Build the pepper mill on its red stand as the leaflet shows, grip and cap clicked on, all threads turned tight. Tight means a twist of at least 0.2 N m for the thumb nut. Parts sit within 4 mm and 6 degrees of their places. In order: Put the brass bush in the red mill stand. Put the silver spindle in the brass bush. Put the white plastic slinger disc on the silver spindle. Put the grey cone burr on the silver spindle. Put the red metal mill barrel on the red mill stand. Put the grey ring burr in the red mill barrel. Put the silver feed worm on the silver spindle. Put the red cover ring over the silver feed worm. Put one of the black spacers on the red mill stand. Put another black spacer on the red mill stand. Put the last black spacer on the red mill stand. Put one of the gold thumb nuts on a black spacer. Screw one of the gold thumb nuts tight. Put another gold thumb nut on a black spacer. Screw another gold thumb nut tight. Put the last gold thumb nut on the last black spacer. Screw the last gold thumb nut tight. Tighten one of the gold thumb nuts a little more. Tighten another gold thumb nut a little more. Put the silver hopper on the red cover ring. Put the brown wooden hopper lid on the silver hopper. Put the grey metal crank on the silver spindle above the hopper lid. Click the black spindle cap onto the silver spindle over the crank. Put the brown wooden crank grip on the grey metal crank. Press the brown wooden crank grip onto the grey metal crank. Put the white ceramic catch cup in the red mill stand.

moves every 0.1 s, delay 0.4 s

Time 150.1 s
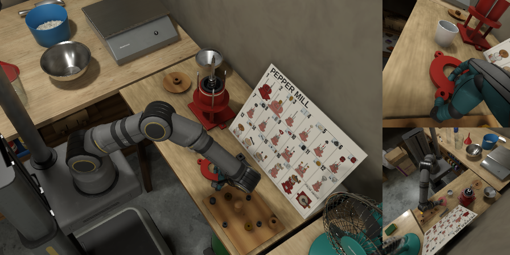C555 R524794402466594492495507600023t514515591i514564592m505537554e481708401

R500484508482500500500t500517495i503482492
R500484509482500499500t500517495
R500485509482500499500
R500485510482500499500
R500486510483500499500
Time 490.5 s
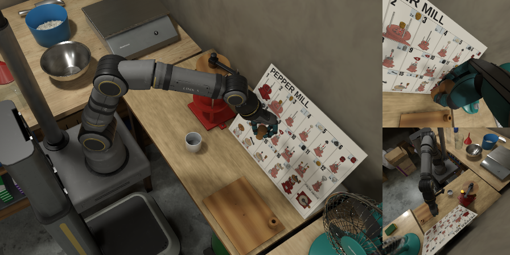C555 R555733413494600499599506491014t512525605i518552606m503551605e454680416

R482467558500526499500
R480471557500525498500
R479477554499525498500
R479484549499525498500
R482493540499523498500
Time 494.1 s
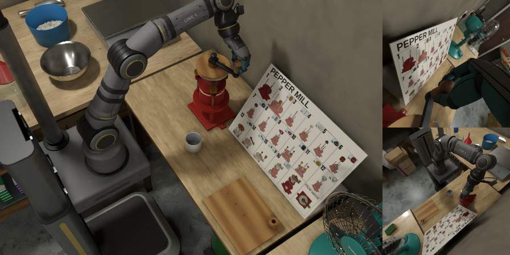C555 R540718462497600506557506418014t513525605i518552606m503551605e460686436

R483500485501510499500
R481500486500510499500
R482499489500511499500
R485499492500511499500
R491500495500510500500
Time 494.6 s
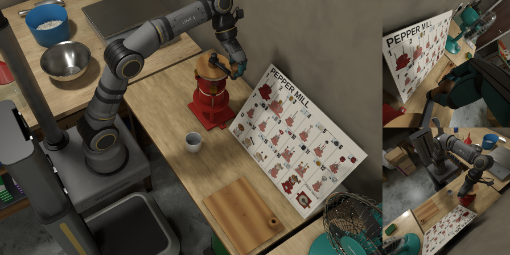C555 R538719459498600507551507414014t513525605i518552606m503551605e458684434

R496500498500510501500
R503500501500510502500
R508500503499510502500
R511501505499507502500
R511503505
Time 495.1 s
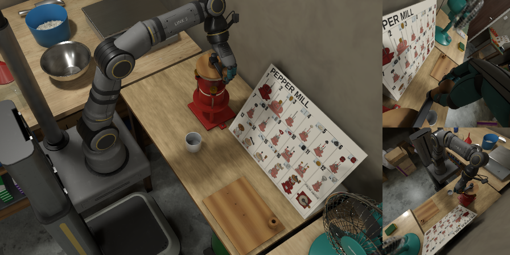C555 R531719454501600508537507407014t513525605i518552606m503551605e453681431

R508503504e511506503
hold
hold
hold
hold
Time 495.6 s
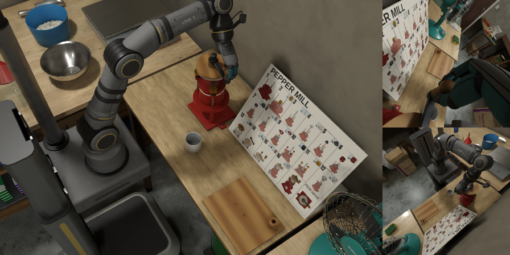C555 R532720455500600507526507404014t513525605i518552606m503551605e459685435

hold
Rt501510498i499492498m500497499
Rt500501500i500499500m500499500
Rt500499500i500501500m500501500
Rt500499500i500501500m500502500
Rt500498499i500502499m500503499
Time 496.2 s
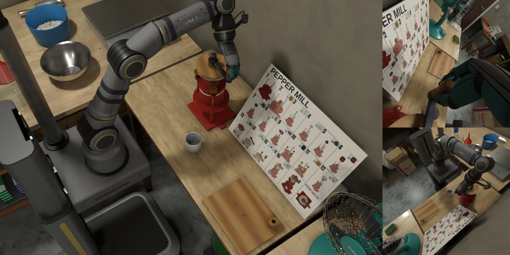C555 R534720456500600507525507404014t513525605i518552606m503551605e460685435

Rt500498500i500503500m500503500
Rt500493499i500509499m500508500
Rt500488499i500513499m500513500
Rt500485500i500516499m500516500
Rt500483500i500517500m500518500
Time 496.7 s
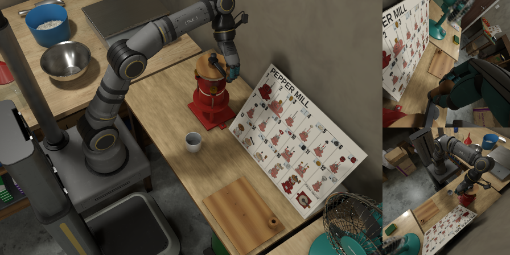C555 R534720456500600507525507404019t513522605i518554606m503554605e460685435

Rt500482500i499517500m500518500
Rt500486500i499510501m500514500
Ri500507500
hold
hold
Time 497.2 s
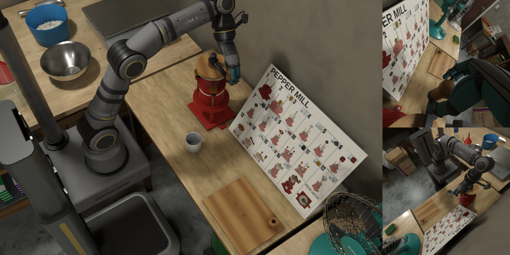C555 R534720456500600507525507404058t512504605i518575606m503574605e460685435

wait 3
R500499500
hold
R501499501
R501499501
hold
R501499501
R501499500503500501500
R501498499507500502500
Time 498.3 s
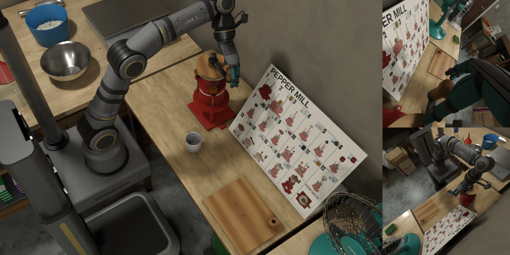C555 R534720456500600507525507404079t512493604i518585606m503585605e460685435

R501497497513499504500
R501496496517499505500
R502496495520499505500
R502497494522499506500
R502497494523499506500
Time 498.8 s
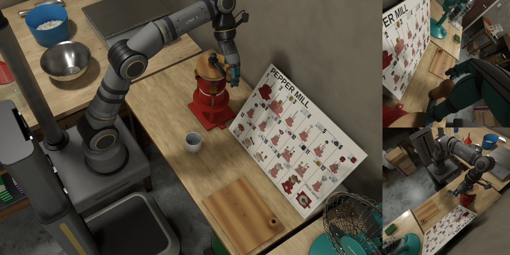C555 R534720457499600509525508404079t512493604i518585606m503585605e461685435

R502498494523499506500
R502499494523499506500
R502500494523499506500
R502501494524499506500
R502502494524499506500
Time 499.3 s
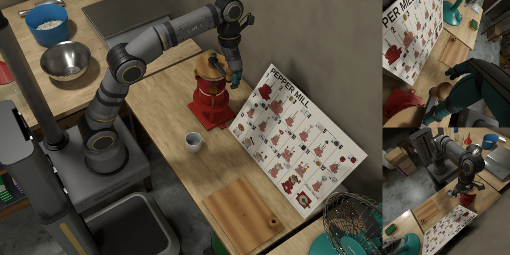C555 R534719456492594533525534409079t512493604i518585606m503585605e460684430

R502503494523499507500
R502504495523499507500
R502505497523500507500
R502505498523500507500
R501505499523500507500
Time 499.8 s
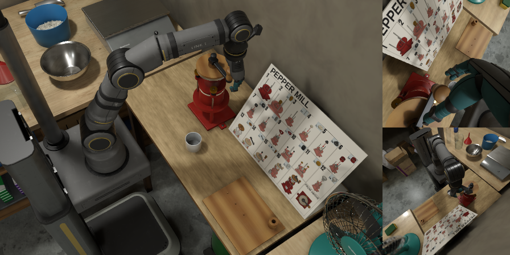C555 R534718455483577561522563426079t512493604i518585606m503585605e460683424

R501506499523499507500
R500506500523499506500
R500507502523499506500
R500506503523499506500
R500505503522500507500
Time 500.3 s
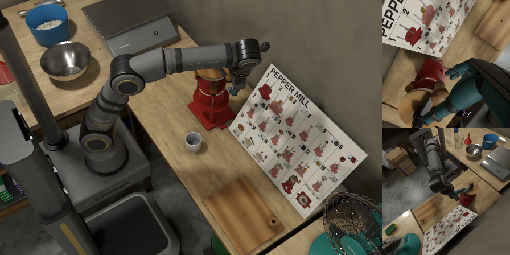C555 R535719454475549584514587453079t512493604i518585606m503585605e463684419

R500504503520500506500
R499503503517500505500
R499502502512499504500
hold
R500500500503500501500
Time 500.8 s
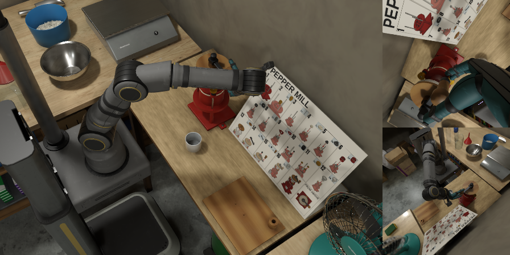C555 R534721455471517594505599484079t512493604i518585606m503585605e466685415

hold
hold
R501500500
Rt500503500m500498500
Rt500505500i500497500m500495500
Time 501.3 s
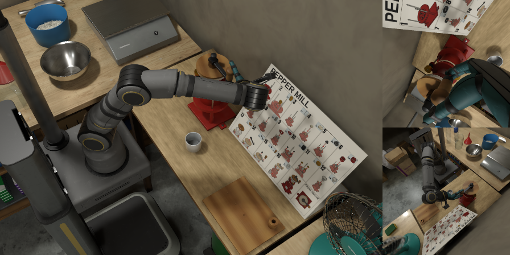C555 R534721456470500595500600500079t512493604i518585606m503585605e467686413

R500499499t500505500
R500498499t500504500i500497500m500495500
Rt500505500i500497500m500495500
R501497500t500505500i500497500m500495500
Rt500505500i500497500m500495500
R500497500t500505500i500497500m500501500
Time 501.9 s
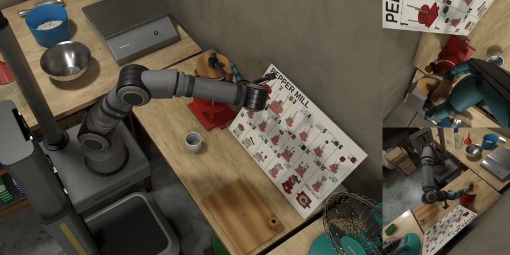C555 R534721456470500596500600500071t513498605i518582606m503581605e467686413

R500497500t500505500i500497500
Rt500504500m500502500
Rt500504500i500502500
Rt500504500
Rt500504500
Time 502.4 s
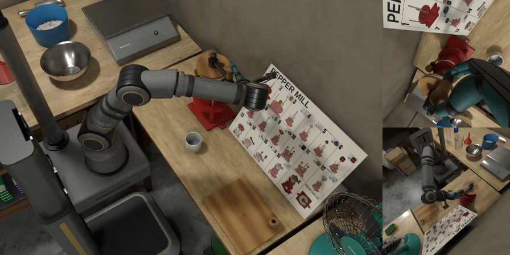C555 R534720456470500596500600500060t513505605i518577606m503577605e467686413

Rt500504500i500502500
Rt500504500
Rt500501500i500499500m500499500
Rt501512499i499491501m500494500
Rt502524494i499482500m501489499
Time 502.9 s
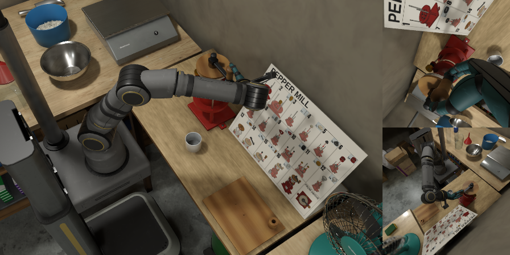C555 R534720456470500596500600500056t513511605i518580606m503579605e467686413

Rt503533490i499477500m501486499
hold
Rt502533489i500476498m500484498
Rt502532489
hold
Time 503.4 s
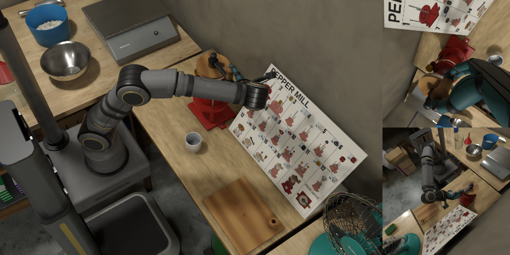C555 R534720456470500596500600500052t513513605i518578606m503578605e467686413

hold
Rt503533488
Rt502532489i499479498m500486498
Rt501516497i500490500m500493500
Rt500499500i500500501m500500501
Rt500499500i500501500m500501500
Rt500499500i500501500m500501500
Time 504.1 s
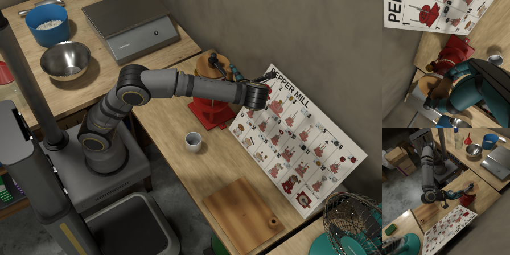C555 R534720456470500596500600500050t513514604i518577606m503577605e467686413

Rt500499500i500501500m500502500
Rt500497500i500503500m500503500
Rt500488500i500508499m500509500
Rt500481500i500510498m500509500
Ri500509497
